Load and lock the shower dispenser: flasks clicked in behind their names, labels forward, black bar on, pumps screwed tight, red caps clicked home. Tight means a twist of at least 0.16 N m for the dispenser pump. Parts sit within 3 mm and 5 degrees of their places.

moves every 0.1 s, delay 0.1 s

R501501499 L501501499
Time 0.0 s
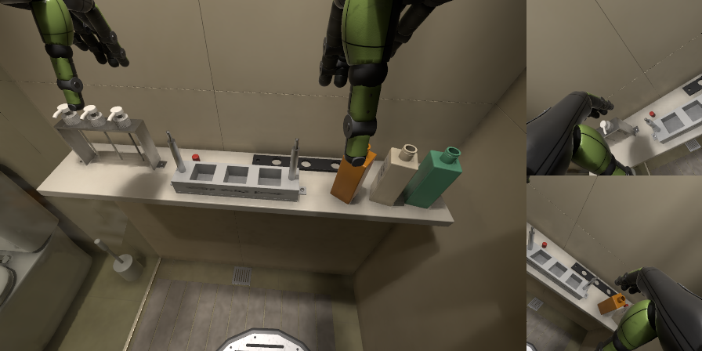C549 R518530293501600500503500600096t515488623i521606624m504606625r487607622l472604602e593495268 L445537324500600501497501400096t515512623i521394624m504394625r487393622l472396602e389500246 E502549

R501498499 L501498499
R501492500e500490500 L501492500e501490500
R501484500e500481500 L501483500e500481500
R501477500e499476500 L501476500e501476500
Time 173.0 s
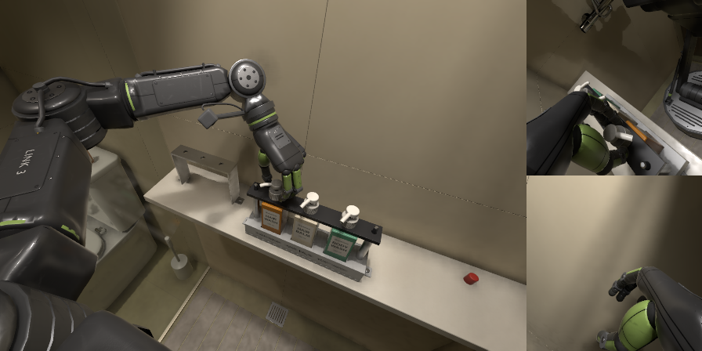C544 R580462302507596526523473593052t515513624i524581626m506580625r490540566l479539559e586490236 L508592333501600500431501572028t515476624i523431626m507434625r490457556l478458551e423548327 E525544

L500499499t500504501i500495500m500492501r500501503l500501503
L500490499t500502500r500502507l501502506
L500480499500498500500m500499500r500500504l500500503
L500474498500490500500r500500504l500500503e495485496
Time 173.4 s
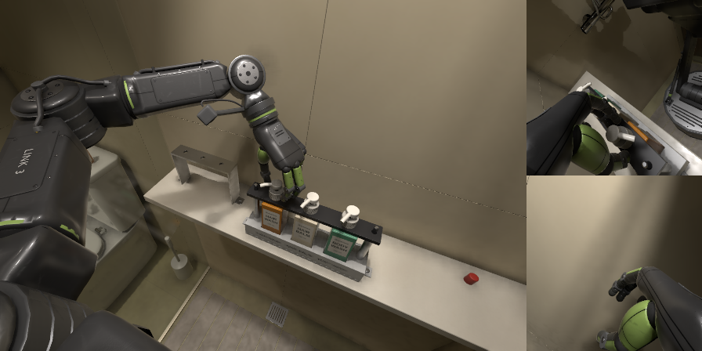C544 R580462302507596526523473593052t515513624i524581626m506580625r490540566l479539559e586490236 L508589333501600500431501572041t515481624i524425626m507425625r490459561l478460556e424548327 E525544

L499474498500478500500r500500502l500500502
L499484499501463501500r500500502
L499495499500452501500
L499500498500450500500r500501501l501500501e472481480
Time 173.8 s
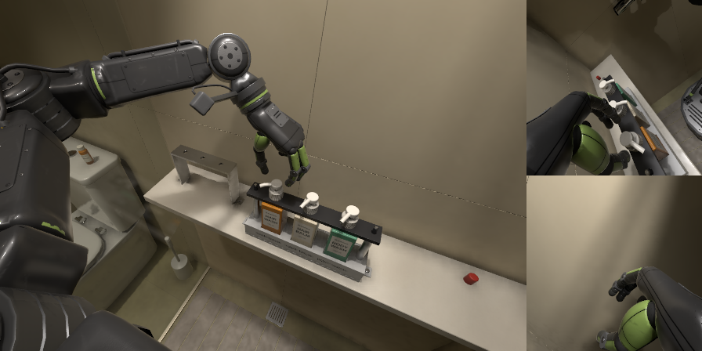C544 R580462302507596526523473593052t515513624i524581626m506580625r490540566l479539559e586490236 L507581333500600501408500539041t515481624i523425626m507425625r490459564l478460558e417542323 E525544

L499500498500454499500r500501501e481470480
L500500498500457499500
L500501498500458500500r500500501l500501501e497476489
L501501498500458500500
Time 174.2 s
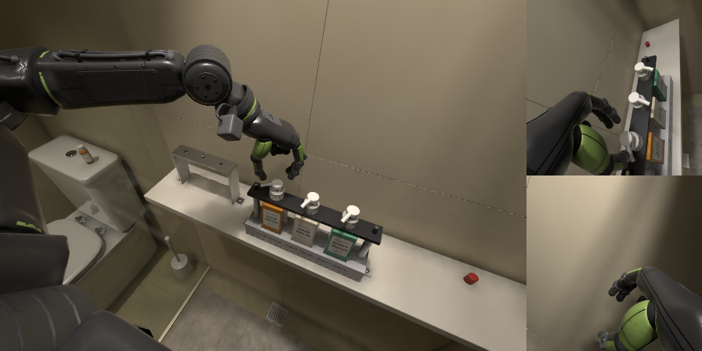C544 R580462302507596526523473593052t515513624i524581626m506580625r490540566l479539559e586490236 L507581333501600501404501473041t515481624i523425626m507425625r490460566l479460559e409533316 E525544

L501500499500457500500
L500500498500455500500
L500501498501453500500e532471504
L501501498501450500500
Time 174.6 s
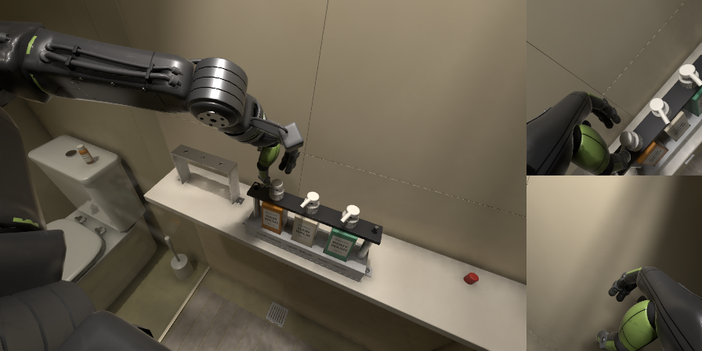C544 R580462302507596526523473593052t515513624i524581626m506580625r490540566l479539559e586490236 L507581333501600501439501421041t515481624i523425626m507425625r490460566l479461560e414524315 E525544

L501501498500446500500e555467504
L501500498500443500500
L500501498500443501500e560477501
L500503498499446501500
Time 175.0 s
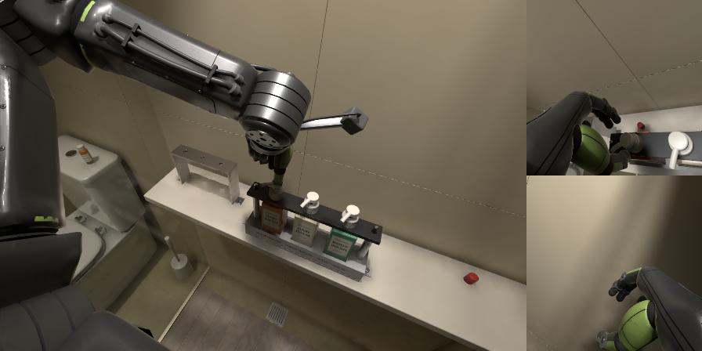C544 R580462302507596526523473593052t515513624i524581626m506580625r490540566l479539559e586490236 L507581333501600501514501401041t515481624i523425626m507425625r490460566l479461560e434511317 E525544

L500508498499453501500
L500520497500467501500e534504504
L499528498500482501500t500492501i500509500m500508501e523508505
L499526499t500489501i500513500m500511501
